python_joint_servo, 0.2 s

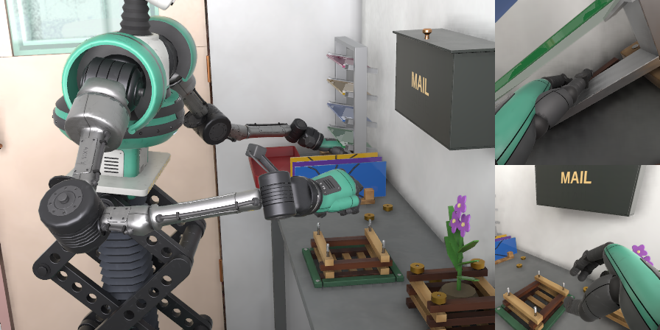R joints -6 54 18 104 118 -59 -30, 454 -297 213, 7 70 -71, 84 34 43, 32, tips 15 23 125, 24 71 126, 6 70 125, -10 40 66, -22 39 59. L joints 24 32 27 50 69 -37 -58, 553 601 -11, 39 0 -92, -91 -17 -38, 10, tips 69 -88 86, 29 -110 119, 6 -117 127, -18 -109 121, -41 -94 104. Torso joints 251. Base. Camera 402 -1432 641, -8 95 -29, 100 8 -4
right.servo_j([-0.108, 0.936, 0.306, 1.814, 2.060, -1.025, -0.528])
right.gripper.move(0.032)
right.move_thumb(0.015, 0.023, 0.125)
right.move_index(0.024, 0.071, 0.126)
right.move_middle(0.006, 0.070, 0.125)
right.move_ring(-0.010, 0.040, 0.066)
right.move_little(-0.022, 0.039, 0.059)
left.servo_j([0.414, 0.553, 0.463, 0.866, 1.208, -0.646, -1.005])
left.gripper.move(0.010)
left.move_thumb(0.069, -0.088, 0.086)
left.move_index(0.029, -0.110, 0.119)
left.move_middle(0.006, -0.117, 0.127)
left.move_ring(-0.018, -0.109, 0.121)
left.move_little(-0.041, -0.094, 0.104)
torso.move(0.251)
base.move(0.000, 0.000, 0.000)

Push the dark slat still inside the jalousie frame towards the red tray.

right.gripper.move(0.033)
right.move_ring(-0.010, 0.040, 0.065)
right.move_little(-0.021, 0.039, 0.059)
left.servo_j([0.456, 0.590, 0.473, 0.779, 1.292, -0.737, -1.140])
left.gripper.move(0.011)
left.move_thumb(0.069, -0.087, 0.086)
left.move_ring(-0.018, -0.110, 0.121)
